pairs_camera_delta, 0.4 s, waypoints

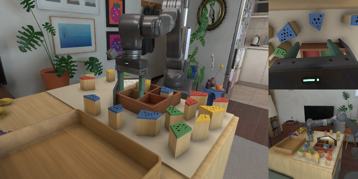R -13 5 616, -2 94 35, -79 -23 57, 84. Base. Camera 354, 2 -94 -35

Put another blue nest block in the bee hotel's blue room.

position x=+0 y=+1 z=+0 | base forward=+32 left=+74 turn_left=+0.1
